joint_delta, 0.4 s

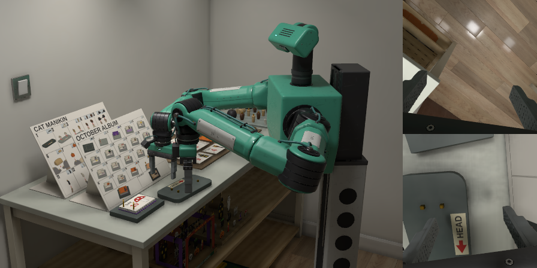R joints 78 27 -83 102 -101 93 15, 556 -60 79, 1 1 -100, 85 -52 1, 85. L joints 110 77 -93 118 102 -102 43, 457 407 251, 0 0 -100, 0 100 0, 110. Torso joints 582. Base. Camera 453 1839 876, -2 -95 -32, -100 2 0

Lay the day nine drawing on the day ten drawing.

R480647507638504496493500 L500500500500499500499500 B500500500
